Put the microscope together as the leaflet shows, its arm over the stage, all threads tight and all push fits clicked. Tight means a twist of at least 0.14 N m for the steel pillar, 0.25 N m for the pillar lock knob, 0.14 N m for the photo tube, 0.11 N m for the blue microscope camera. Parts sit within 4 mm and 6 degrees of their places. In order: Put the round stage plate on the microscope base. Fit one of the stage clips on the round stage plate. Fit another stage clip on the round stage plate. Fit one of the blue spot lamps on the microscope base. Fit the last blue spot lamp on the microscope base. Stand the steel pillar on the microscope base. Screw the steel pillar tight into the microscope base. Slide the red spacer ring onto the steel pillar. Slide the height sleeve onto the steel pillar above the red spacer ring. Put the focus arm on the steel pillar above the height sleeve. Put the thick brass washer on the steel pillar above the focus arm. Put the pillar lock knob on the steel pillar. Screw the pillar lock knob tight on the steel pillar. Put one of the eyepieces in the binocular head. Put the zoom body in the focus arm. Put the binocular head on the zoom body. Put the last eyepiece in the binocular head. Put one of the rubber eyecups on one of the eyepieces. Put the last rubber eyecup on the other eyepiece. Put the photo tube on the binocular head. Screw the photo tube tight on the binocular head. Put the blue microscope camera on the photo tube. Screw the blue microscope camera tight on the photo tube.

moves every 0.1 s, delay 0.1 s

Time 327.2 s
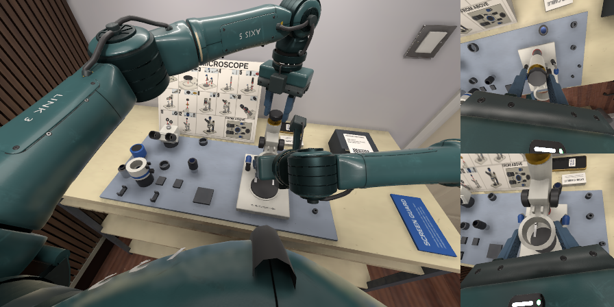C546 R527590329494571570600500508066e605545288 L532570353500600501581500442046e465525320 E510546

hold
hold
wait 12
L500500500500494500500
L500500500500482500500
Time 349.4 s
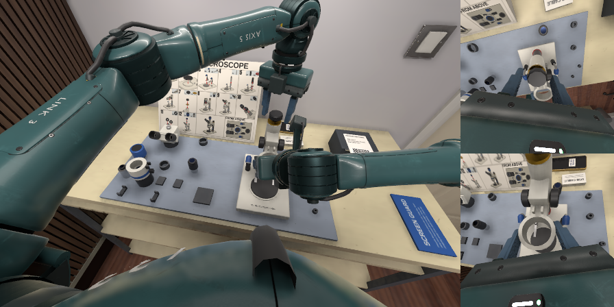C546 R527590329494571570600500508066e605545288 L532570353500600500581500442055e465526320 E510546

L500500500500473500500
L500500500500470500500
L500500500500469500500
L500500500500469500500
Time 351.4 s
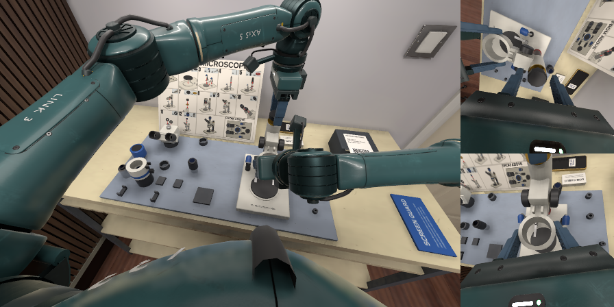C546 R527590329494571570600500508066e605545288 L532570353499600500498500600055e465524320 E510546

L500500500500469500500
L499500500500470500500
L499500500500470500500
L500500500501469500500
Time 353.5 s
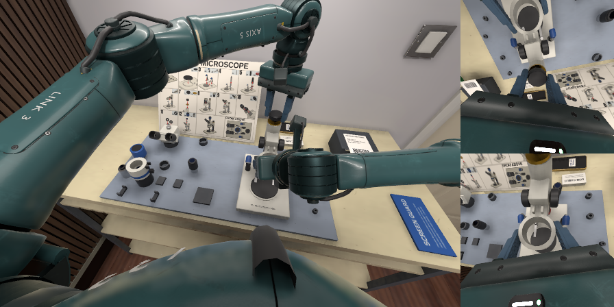C546 R527590329494571570600500508066e605545288 L532570353500600500419500558036e465523320 E510546

hold
L500500500500500500493
L500500500500500500504
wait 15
L500500500500508500500
L500500500500523500500
L500500500500535500500
L500500500500539500500
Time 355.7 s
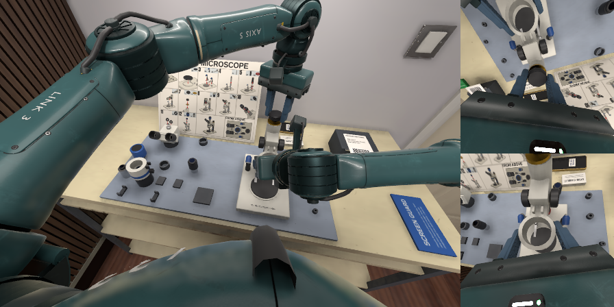C546 R527590329494571570600500508066e605545288 L532570353500600500429500570036e465523320 E510546

L500500500500540500500
L500500500500540500500
L500500500500540500500
L500500500500540500500
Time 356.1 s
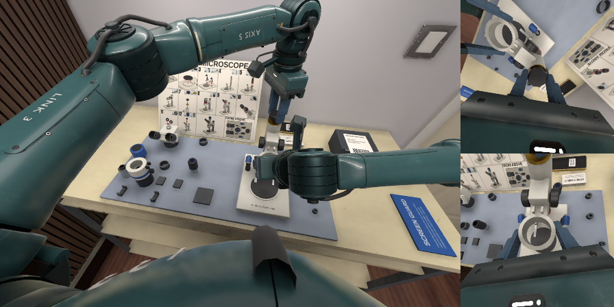C546 R527590329494571570600500508066e605545288 L532570353500600500480500598036e465524320 E510546

L500500500500540500500
L500500500500540500500
L500500500500540500500
L500500500500540500500
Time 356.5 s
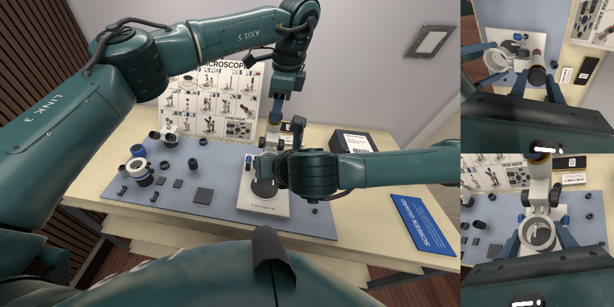C546 R527590329494571570600500508066e605545288 L532570353500600500539500592036e465525320 E510546

L500500500500540500500
L500500500500540500500
L500500500500540501500
L500500500500539501500
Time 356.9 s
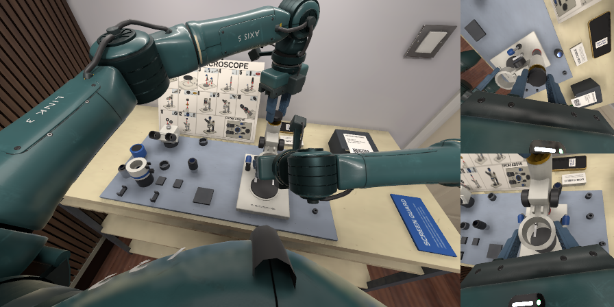C546 R527590329494571570600500508066e605545288 L532570353500600500584500554036e465526320 E510546

L500500500500540500500
L500500500500540500500
L500500500500540500500
L500500500500540500500
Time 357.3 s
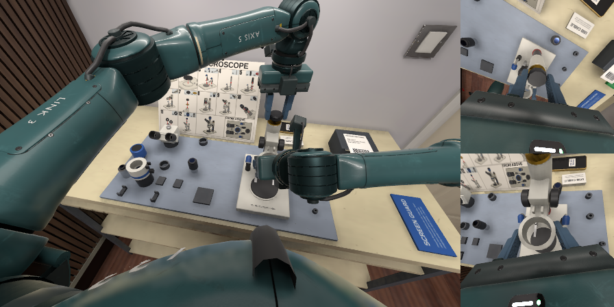C546 R527590329494571570600500508066e605545288 L532570353500600500600500497036e465526320 E510546

L500499500500540500500
L500499500500532500500
L500499500500517500500
hold
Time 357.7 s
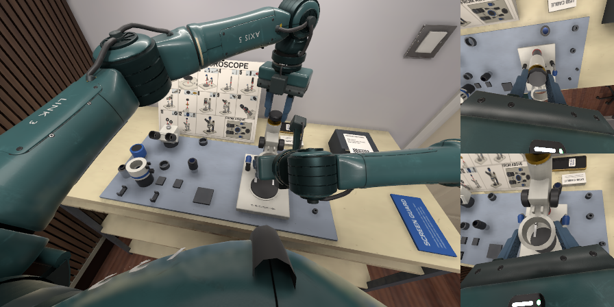C546 R527590329494571570600500508066e605545288 L532570353500600500584500445036e465527320 E510546

hold
L500500500500500500519
hold
hold
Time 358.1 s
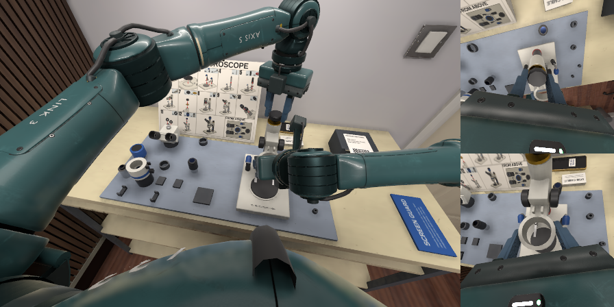C546 R527590329494571570600500508066e605545288 L532570353500600500581500441039e465527320 E510546

hold
hold
hold
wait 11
L500500500500494500500
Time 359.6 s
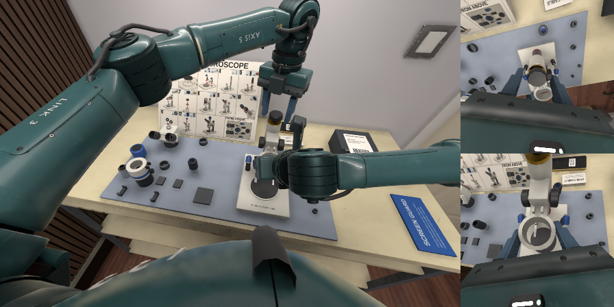C546 R527590329494571570600500508066e605545288 L532570353500600500581500441055e465527320 E510546

L500500500500482500500
L500500500500473500500
L500500500500469500500
L500500500500469500500
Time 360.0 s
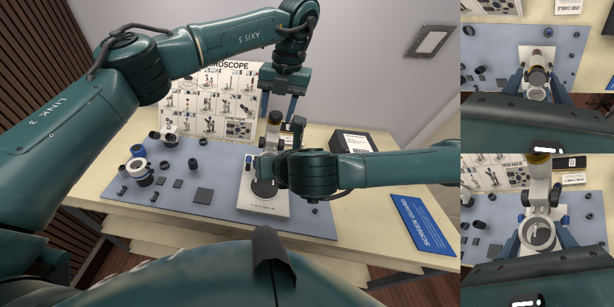C546 R527590329494571570600500508066e605545288 L532570353500600500594500467055e465527320 E510546

L500500500500469500500
L500500500500469500500
L500500500500469500500
L500500500500470500500
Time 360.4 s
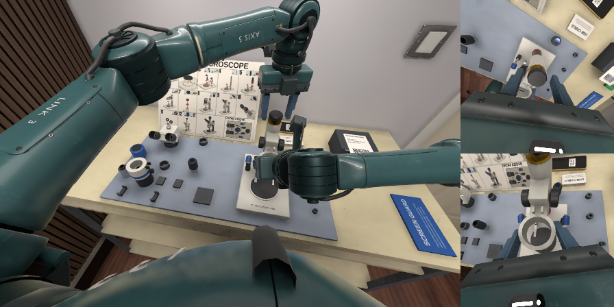C546 R527590329494571570600500508066e605545288 L532570353500600500599500514055e465526320 E510546

L500500500500470500500
L500500500500469500500
L500500500500469500500
L500500500500469500500
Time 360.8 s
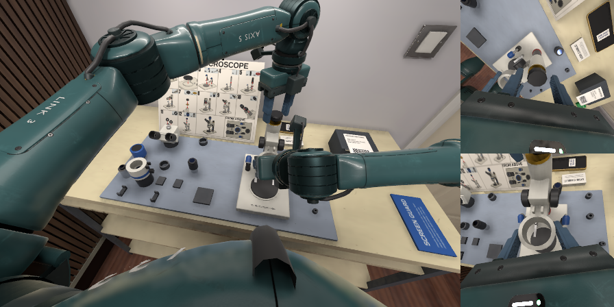C546 R527590329494571570600500508066e605545288 L532570353500600500583500556055e465526320 E510546

L500500500501469500500
L500500500501469500500
L500500500500469500500
L500500500500469500500
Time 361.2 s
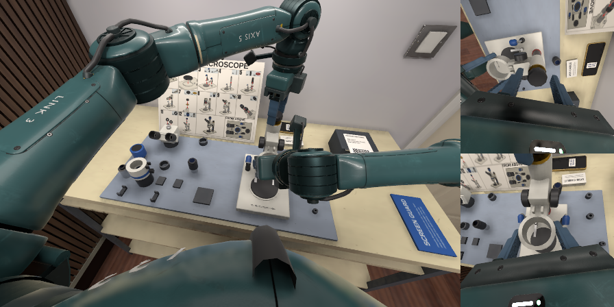C546 R527590329494571570600500508066e605545288 L532570353500600501548499587055e465525320 E510546

L500500500500469500500
L500500500500470500500
L500500500500470500500
L500500500500469500500
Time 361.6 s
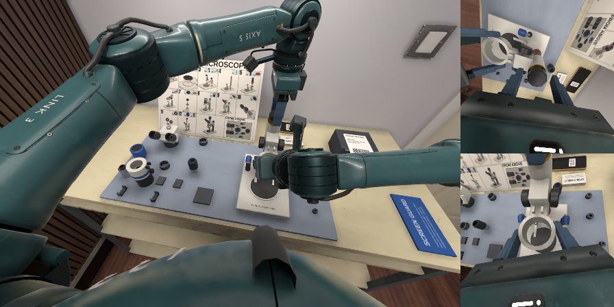C546 R527590329494571570600500508066e605545288 L532570353499600500504500600055e465525320 E510546

L500500500500469499500
L500500500500469499500
L499500500500469500500
L500500500500469500500
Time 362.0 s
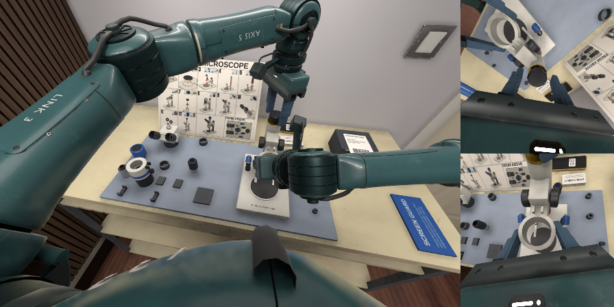C546 R527590329494571570600500508066e605545288 L532571353500600500459500591055e465525320 E510546

L500500500500469500500
L500500500500470500500
L500500500500475500500
L500500500500487500500
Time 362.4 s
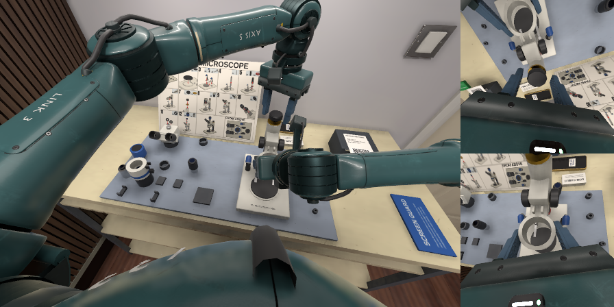C546 R527590329494571570600500508066e605545288 L532570353500600500423500564055e465524320 E510546

hold
hold
L501500500
hold
hold
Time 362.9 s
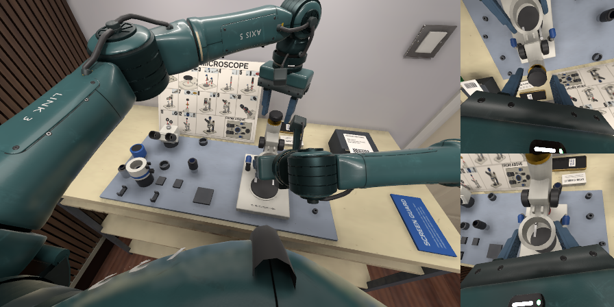C546 R527590329494571570600500508066e605545288 L532570353500600500419500559055e465524320 E510546

hold
L500500500500500500493
hold
L500500500500500500493
L500500500500500500493
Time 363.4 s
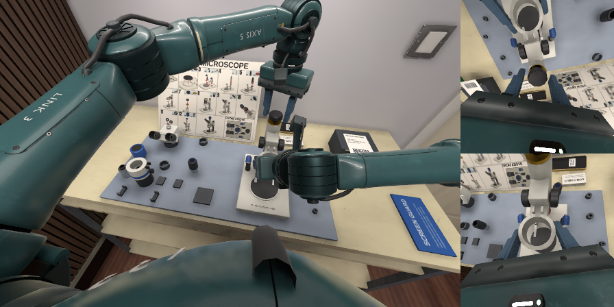C546 R527590329494571570600500508066e605545288 L532570353500600500419500559045e465524320 E510546

L500500500500500500493
L500500500500500500493
L500500500500500500493
hold
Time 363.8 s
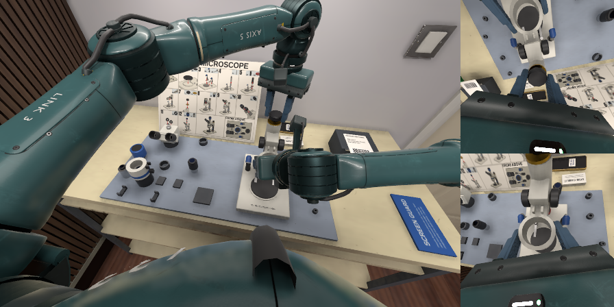C546 R527590329494571570600500508066e605545288 L532570353500600500419500559036e465524320 E510546

L500500500500500500493
L500500500500500500504
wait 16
L500500500500508500500
L500500500500523500500
L500500500500535500500
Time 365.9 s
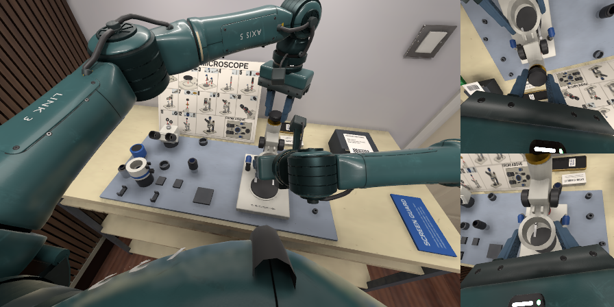C546 R527590329494571570600500508066e605545288 L532570353500600500425500566036e465524320 E510546

L500500500500539500500
L500500500500540500500
L500500500500540500500
L500500500500540500500
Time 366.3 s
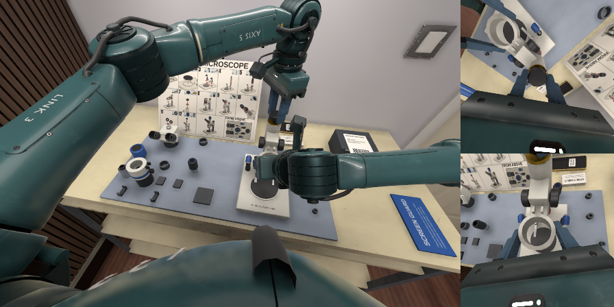C546 R527590329494571570600500508066e605545288 L532570353500600500473500596036e465525320 E510546

L500500500500540500500
L500500500500540500500
L500500500500540500500
L500500500500540500500
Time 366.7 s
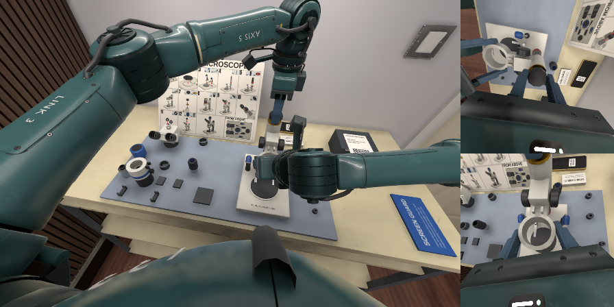C546 R527590329494571570600500508066e605545288 L532570353500600500532500595036e465525320 E510546

L500500500500540500500
L500500500500540500500
L500500500500539500500
L500500500500540500500
